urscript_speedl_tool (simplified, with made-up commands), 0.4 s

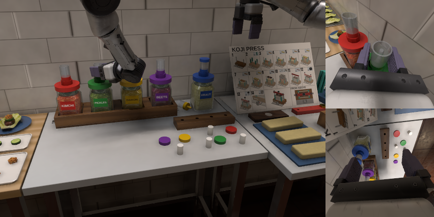R 308 165 984, 0 100 -1, 31 -1 -95, 94. L -254 306 977, -87 15 48, 48 0 88, 42. Base. Camera 515, 0 44 90, 100 0 0

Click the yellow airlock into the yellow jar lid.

right: speedl(in_tool([0.000, 0.000, 0.000, 0.00, 0.00, 0.00]), a=5)
right: rq_move(0)
left: speedl(in_tool([0.004, 0.000, -0.011, 0.00, 0.00, 0.00]), a=5)
left: rq_move(120)
set_base([0.000, 0.000, 0.000])
